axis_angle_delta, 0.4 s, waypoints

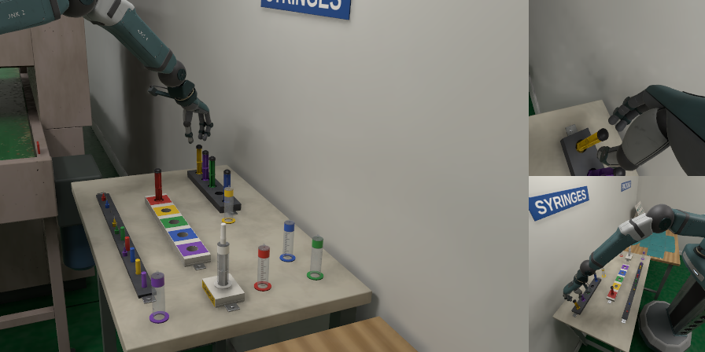R 776 166 138, -1 0 -100, 98 21 -1, 35, tips 15 22 124, 24 72 125, 7 72 126. Base. Camera -145 -1120 597, 64 69 -34, 74 -67 3

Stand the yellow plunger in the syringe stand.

position: 0.8 0.5 -0.8; rotation: 0.47 -0.88 0.09 0.5; gripper: 3.5; thumb: 0.0 -0.1 0.0; index: 0.0 0.1 0.0; middle: 0.0 0.1 0.0
base: 0.0 0.0 0.0
